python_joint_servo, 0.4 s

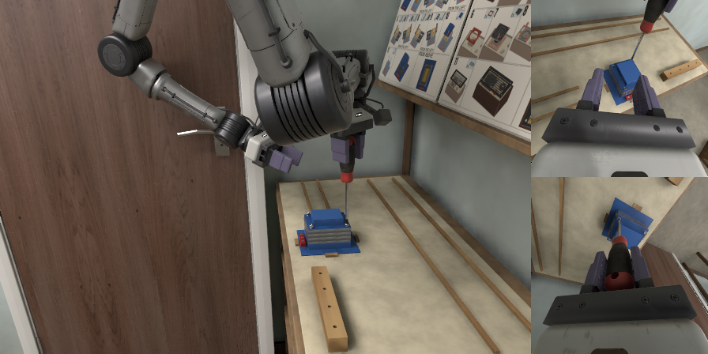R joints 20 0 -63 86 18 -96 124, 338 85 232, 0 0 -100, -87 -50 0, 33. L joints -35 25 -14 97 -43 19 49, 242 215 186, 75 -55 -36, -59 -81 0, 45. Torso joints 691. Base. Camera 70 -701 489, 11 93 -34, 99 -14 -5
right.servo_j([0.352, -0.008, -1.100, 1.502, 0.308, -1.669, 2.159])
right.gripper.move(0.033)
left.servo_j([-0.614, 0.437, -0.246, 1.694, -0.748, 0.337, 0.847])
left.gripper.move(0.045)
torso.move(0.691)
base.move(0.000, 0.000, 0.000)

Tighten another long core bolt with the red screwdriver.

right.servo_j([0.475, 0.041, -1.258, 1.507, 0.466, -1.621, 1.678])
right.gripper.move(0.000)
